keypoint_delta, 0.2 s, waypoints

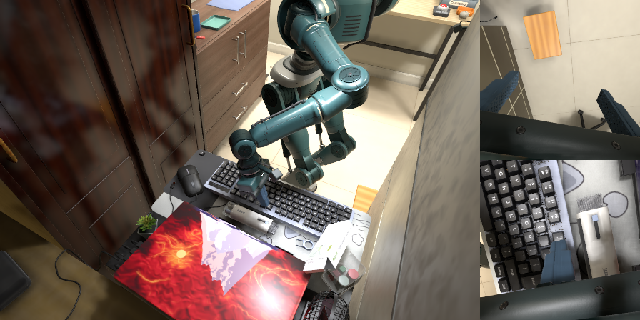R 70 709 509, 31 94 -17, -47 0 -88, 0. L 819 565 994, 0 100 0, 74 0 67, 110. Base. Camera 753, 0 72 69, 100 0 0

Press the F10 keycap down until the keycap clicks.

R501507499502501506498501498 L499499497500500501500501501
